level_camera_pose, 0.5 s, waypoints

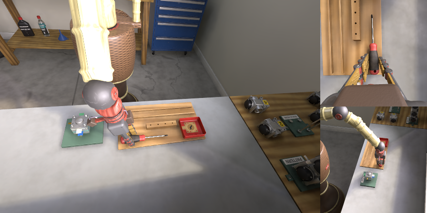R -46 563 279, 25 97 5, 21 0 -98, 33. Camera 601, 10 77 63, 99 -13 0
R489641320525597505521500402033

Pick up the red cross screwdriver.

R488637319524597505523500403020
